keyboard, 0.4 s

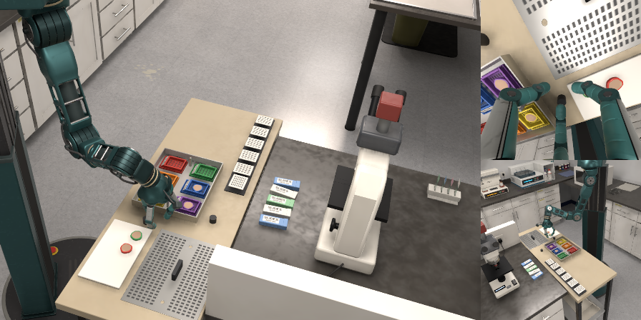R -149 1184 1060, 1 100 1, -95 1 -30, 42, tips 0 -29 153, 25 14 153, -25 15 153. Base. Camera 2136, 5 66 75, 100 -8 0

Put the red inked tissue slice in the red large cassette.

> a54 s59 q3 x1
